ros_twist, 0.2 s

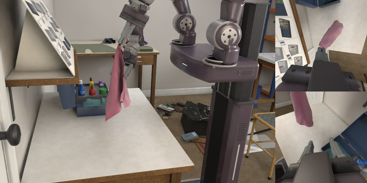R 406 -107 206, 51 59 -63, 85 -47 24, 56. L 434 135 408, 43 -6 -90, -86 28 -43, 2. Base. Camera 612 1099 574, -23 -91 -35, -97 23 3

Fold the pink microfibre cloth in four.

right_twist: {linear: {x: -0.008, y: 0.013, z: -0.023}, angular: {x: 0.35, y: 0.16, z: 0.36}}
right_gripper: {position: 0.056}
left_twist: {linear: {x: 0.003, y: 0.000, z: 0.013}, angular: {x: 0.02, y: 0.08, z: -0.07}}
left_gripper: {position: 0.000}
cmd_vel: {linear: {x: 0.000, y: 0.000}, angular: {z: 0.00}}
